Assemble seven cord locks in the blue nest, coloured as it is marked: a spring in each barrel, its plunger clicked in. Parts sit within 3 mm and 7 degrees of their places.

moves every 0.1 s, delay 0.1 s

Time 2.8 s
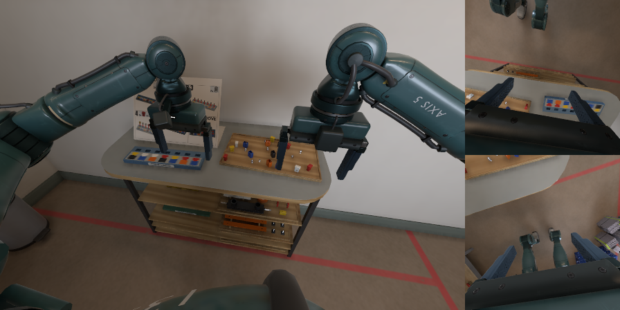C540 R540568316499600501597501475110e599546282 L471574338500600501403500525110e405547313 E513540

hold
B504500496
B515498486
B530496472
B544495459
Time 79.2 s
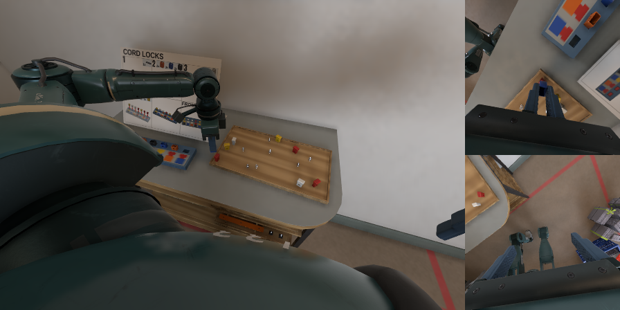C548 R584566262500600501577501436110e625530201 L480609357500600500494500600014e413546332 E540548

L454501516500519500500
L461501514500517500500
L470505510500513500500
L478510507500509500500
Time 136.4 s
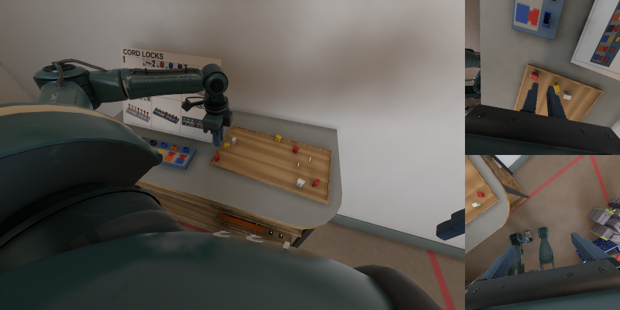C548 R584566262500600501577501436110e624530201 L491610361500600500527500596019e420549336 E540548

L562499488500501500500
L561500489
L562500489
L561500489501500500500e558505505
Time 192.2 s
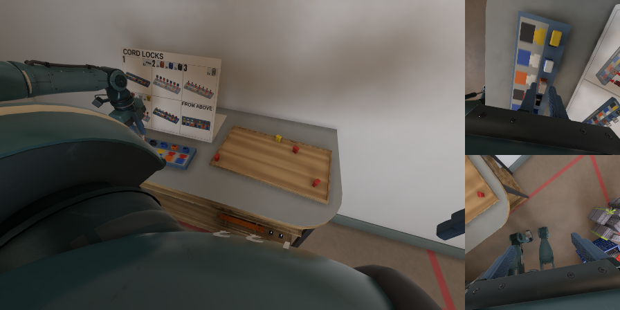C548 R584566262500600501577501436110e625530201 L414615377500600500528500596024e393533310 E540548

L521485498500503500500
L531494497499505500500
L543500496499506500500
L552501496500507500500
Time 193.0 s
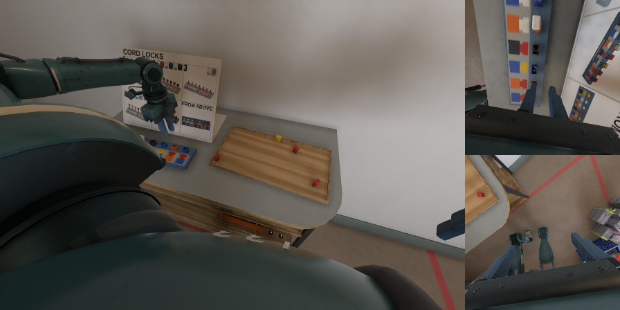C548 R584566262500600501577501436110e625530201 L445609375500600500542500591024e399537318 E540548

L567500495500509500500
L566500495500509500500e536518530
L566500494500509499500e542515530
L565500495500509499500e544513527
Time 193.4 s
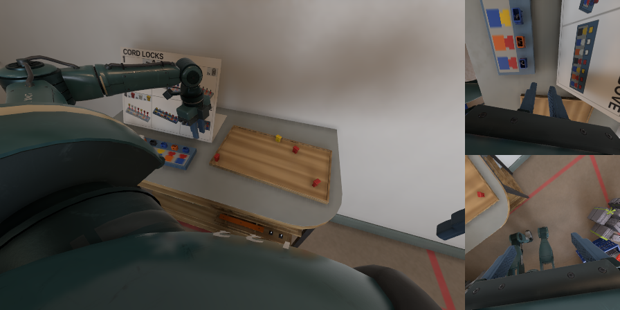C548 R584566262500600501577501436110e625530201 L473610372499600500553500585024e412545331 E540548

L565500495500509500500
L567500495500509500500
L567500495500509500500
L565500494500509500500
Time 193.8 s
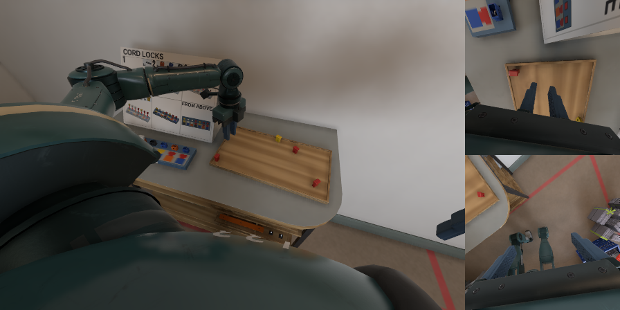C548 R584566262500600501577501436110e625530201 L501610370500600500564500577024e432551341 E540548

L566500495501509500500
L565500495501508499500e561502506
L563500495501508499500
L558499496501508499500
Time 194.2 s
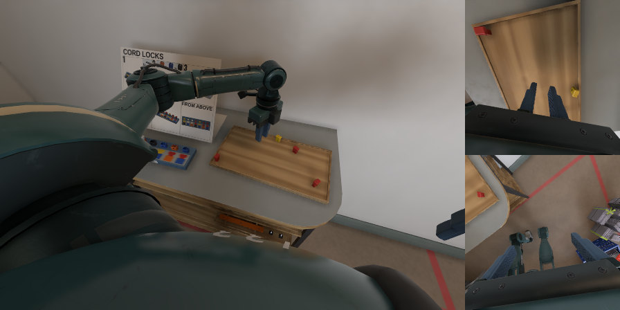C548 R584566262500600501577501436110e625530201 L529610368499600500573501569024e457554346 E540548

L551499497501507500500
L544500498501506500500
L534504498500504499500
L524508499500503499500
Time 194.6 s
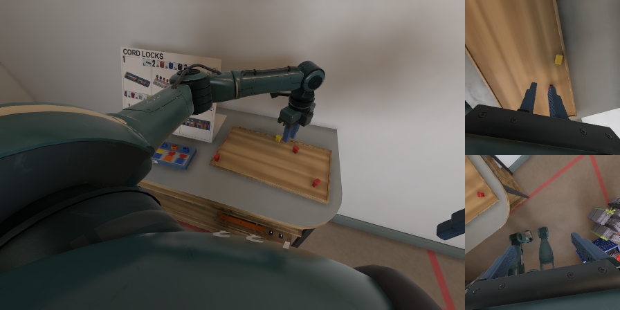C548 R584566262500600501577501436110e624530201 L551610366499600500579501561024e479554343 E540548

L514512500
L508513500501501500500
L503511500
L501507500
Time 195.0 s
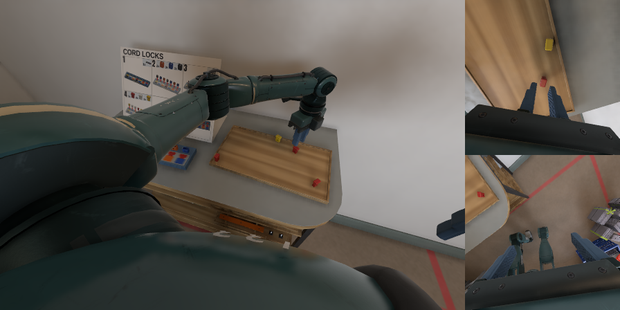C548 R584566262500600501577501436110e624530201 L558614365499600500581501558024e487555340 E540548

L500504500
L500502500
hold
hold
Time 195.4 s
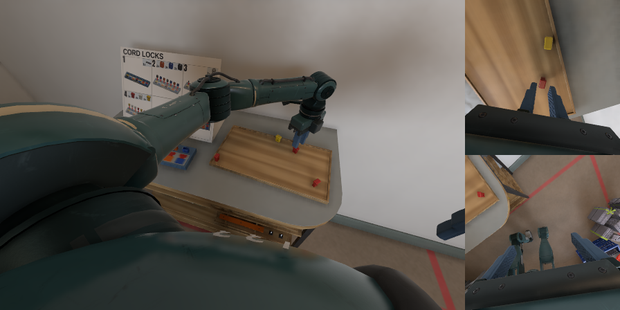C548 R584566262500600501577501436110e625530201 L558616365500600500581500558024e488556340 E540548

hold
L499505500500501500500
L499509500
L499511500
L500510500
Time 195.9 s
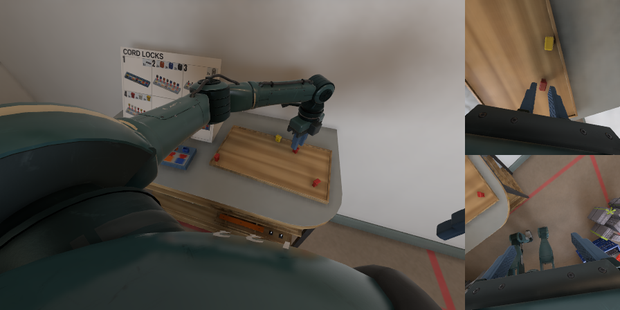C548 R584566262500600501577501436110e625530201 L558618365499600500582500558024e488557340 E540548

L500508500
L500506500
L500503500
L500502500
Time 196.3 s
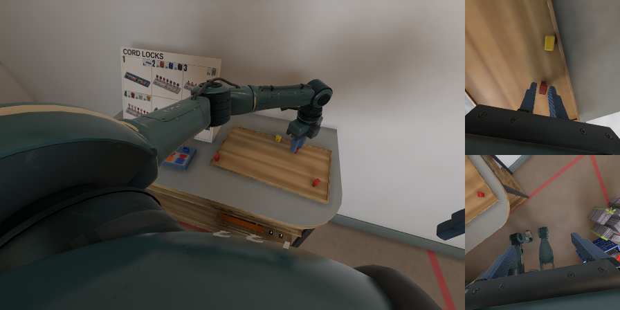C548 R584566262500600501577501436110e624530201 L558622365499600500582500558024e488559339 E540548

hold
L500500500500500499476
hold
L500500500500500500500
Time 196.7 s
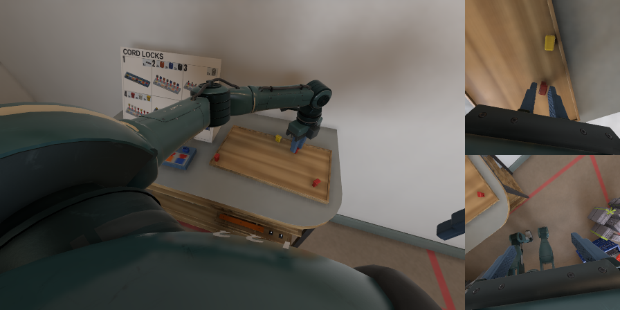C548 R584566262500600501577501436110e624530201 L558622365500600500582500558019e488559339 E540548

hold
hold
hold
L500497500
L500492500
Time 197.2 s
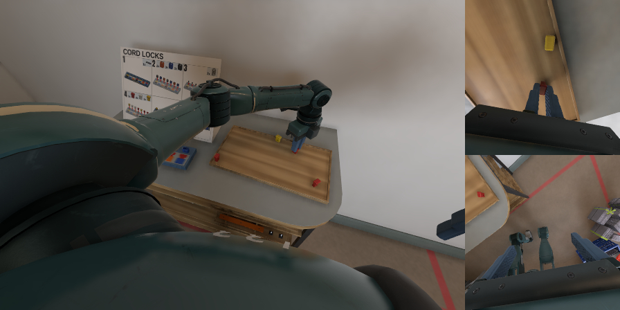C548 R584566262500600501577501436110e625530201 L558622365500600500582500557013e488559339 E540548

L500485501
L500480500
L500480500e499486504
L500483500e499488503
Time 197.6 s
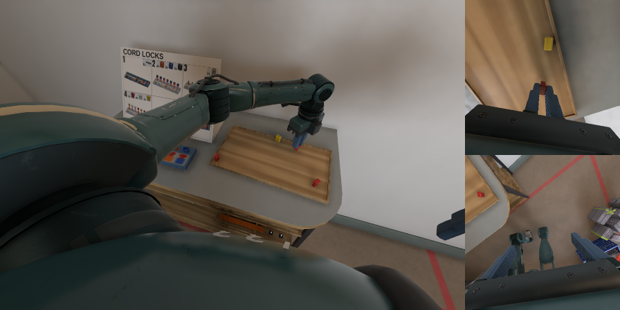C548 R584566262500600501577501436110e625530201 L558616365500600500582500557013e487557340 E540548

L499489500
L500495500
hold
hold
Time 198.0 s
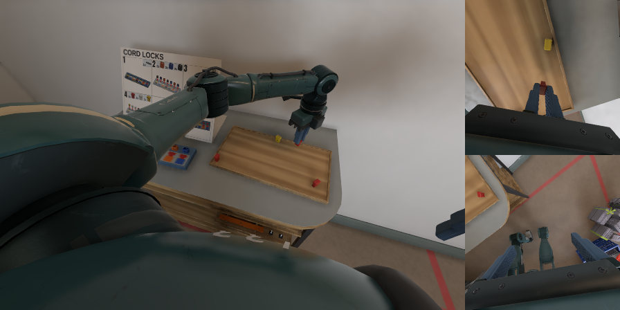C548 R584566262500600501577501436110e625530201 L558612366500600500582500558013e487554341 E540548

hold
L495497500
L488493500500498500500
L477489501499497500500
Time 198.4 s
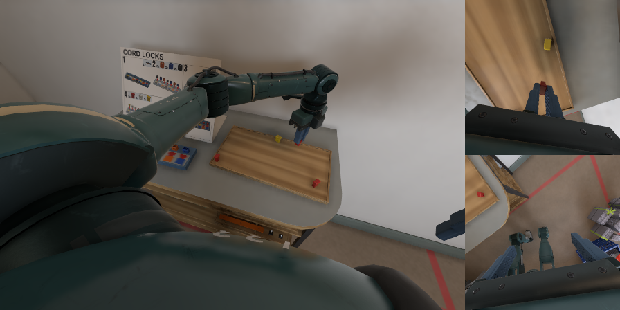C548 R584566262500600501577501436110e625530201 L557611366500600500582500557013e486554341 E540548

L467489502499495500500
L456491503499494500500
L447493503499492500500
L440496503499491501500
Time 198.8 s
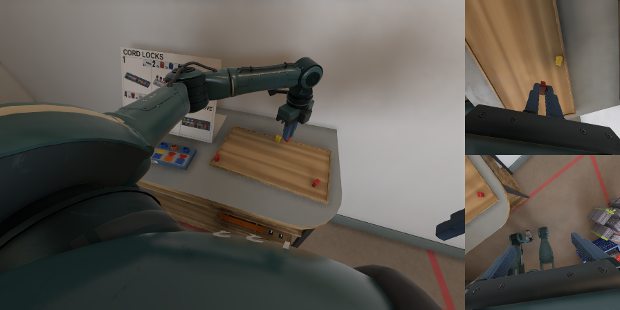C548 R584566262500600501577501436110e624530201 L545607366501600500578499563013e472553345 E540548

L435499503499491501500
L432501504499490501500
L432500504499490500500
L432500504499490500500
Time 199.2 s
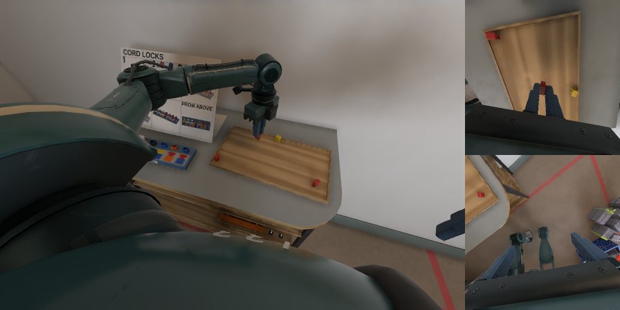C548 R584566262500600501577501436110e624530201 L518606368500600500569500573013e446553345 E540548

L432500504500490500500
L432501504500490500500
L432500505499490501500
L434500504499490501500
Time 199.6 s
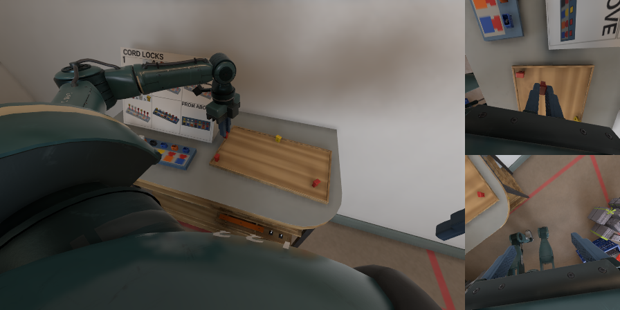C548 R584566262500600501577501436110e625530201 L490606370501600501558499582013e421549337 E540548

L433500504500490500500
L433500504500490500500
L433500505500490500500
L436500505500491500500e473484471
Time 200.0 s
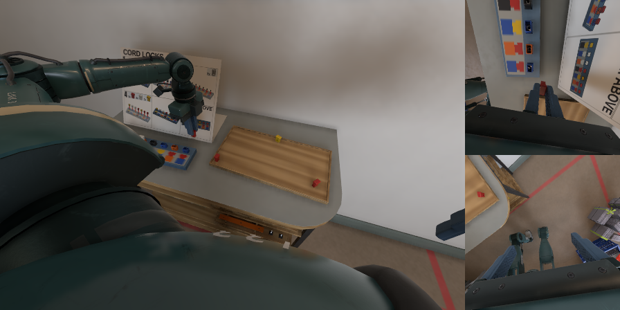C548 R584566262500600501577501436110e625530201 L462606372500600500545500589013e404541324 E540548

L440500504500491500500
L447500504500492500500
L454501503500493501500
L466504503500495501500
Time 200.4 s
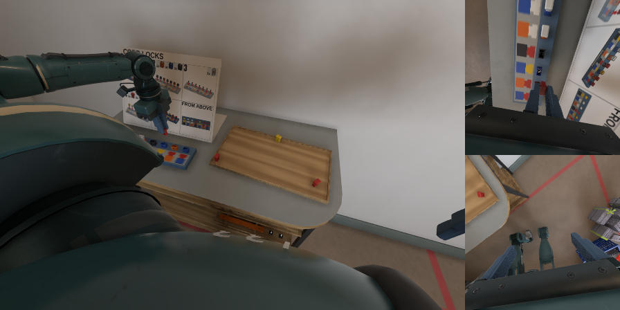C548 R584566262500600501577501436110e625530201 L437605373501600500534500594013e395534313 E540548

L476508502500497501500
L484512501500498500500
L491513500
L496510500500499500500
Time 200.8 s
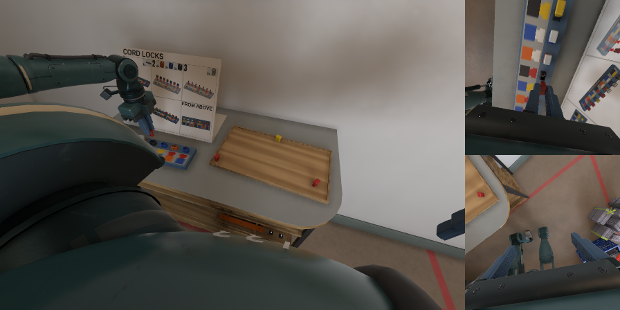C548 R584566262500600501577501436110e625530201 L425608374500600500529500596013e393532309 E540548

L499507500
L500504500
L501502500
hold
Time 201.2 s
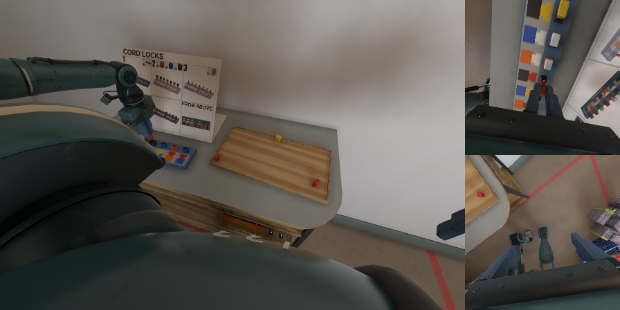C548 R584566262500600501577501436110e624530201 L424612374500600500528500596013e393532310 E540548

hold
hold
L500503501
L501506501
L501507501
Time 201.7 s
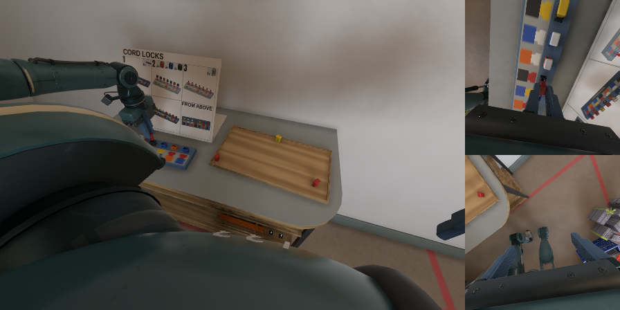C548 R584566262500600501577501436110e625530201 L424613374500600500528500596013e393533310 E540548

L500506500
L499506500
L499507500
L500507500
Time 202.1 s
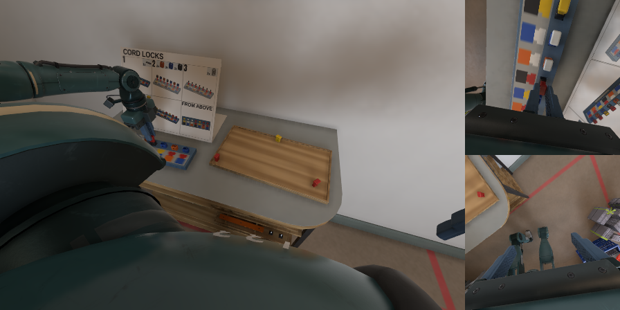C548 R584566262500600501577501436110e625530201 L424615374500600500528500596013e394533311 E540548

L500507500
L500507500
L500506500
L500505500
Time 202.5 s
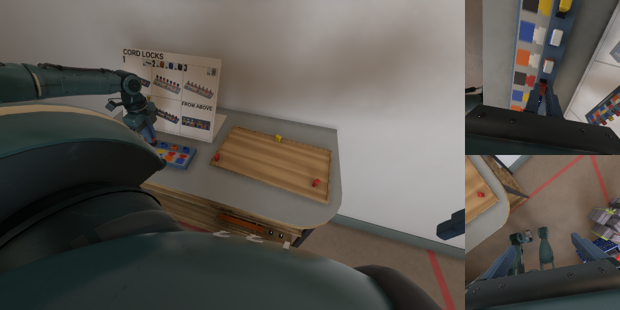C548 R584566262500600501577501436110e624530201 L424618374500600500528500596013e394534312 E540548

L500504500
L500501500
L500498500
L500495500
L500493500
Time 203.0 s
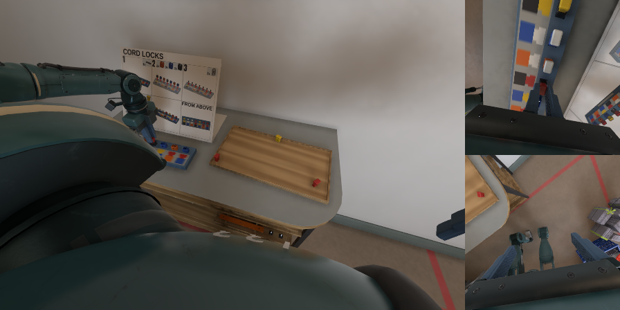C548 R584566262500600501577501436110e625530201 L424617374500600500528500596013e394534312 E540548

hold
L500498500
hold
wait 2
L500503500
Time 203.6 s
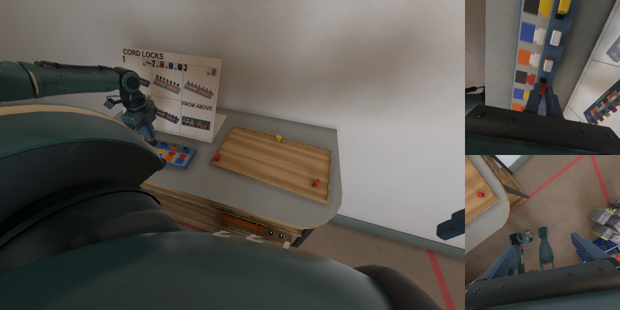C548 R584566262500600501577501436110e625530201 L424616374500600500528500596013e394533311 E540548

L500505500
L500506500
L500504500500500500514
L500502500500500500511
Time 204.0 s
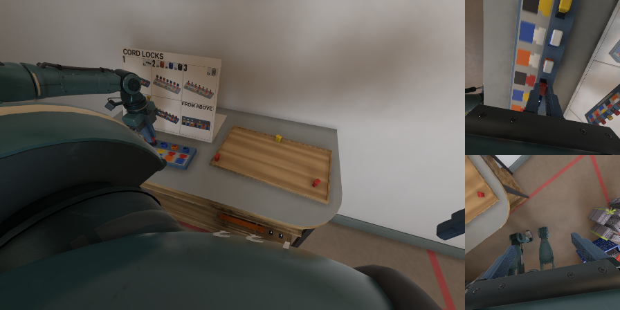C548 R584566262500600501577501436110e625530201 L424617374500600500528500596013e394533312 E540548

hold
hold
L501499500
L501495500
L501489500
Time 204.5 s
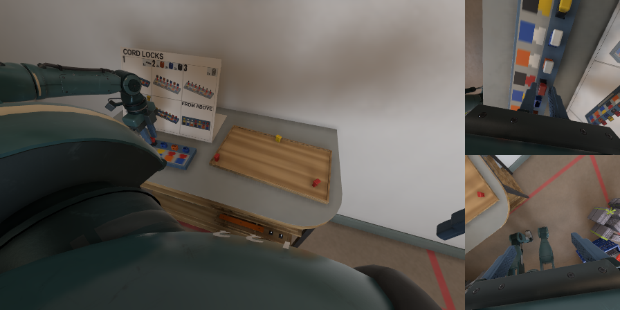C548 R584566262500600501577501436110e625530201 L424618374500600500528500596024e394534312 E540548

L505482500500501500500
L511478500500502500500
L522485501500503500500
L533494502500505500500
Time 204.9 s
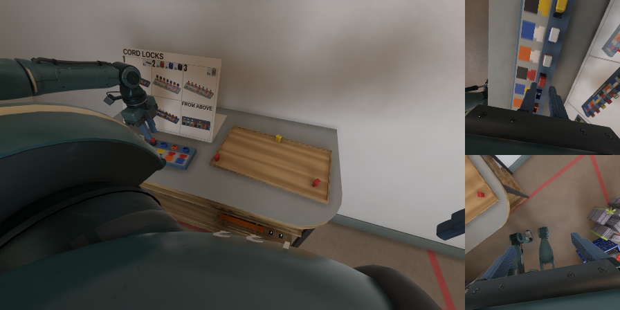C548 R584566262500600501577501436110e625530201 L427611374500600500529500596024e394533311 E540548

L544500503500506500500
L553500503500508500500
L560500503500509500500
L566500503500510500500
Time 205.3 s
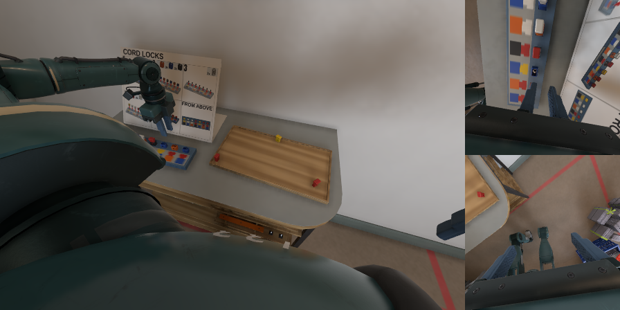C548 R584566262500600501577501436110e625530201 L444609375500600500537500593024e398537318 E540548

L567501503500510500500
L568500503500510500500e540517533
L568500504500510500500
L569499504501510500500
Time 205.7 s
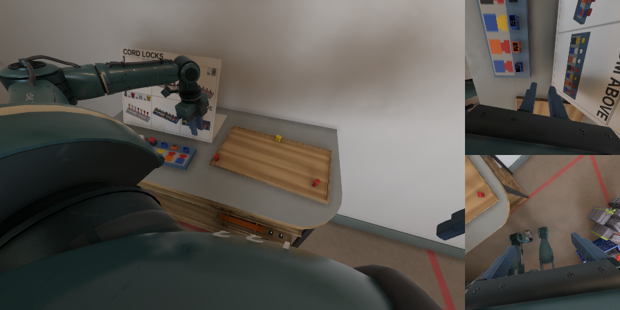C548 R584566262500600501577501436110e625530201 L468610377500600500548500588024e412545331 E540548

L567501503500509500500
L567500504500509500500
L568500504500510500500
L568499504501510499500
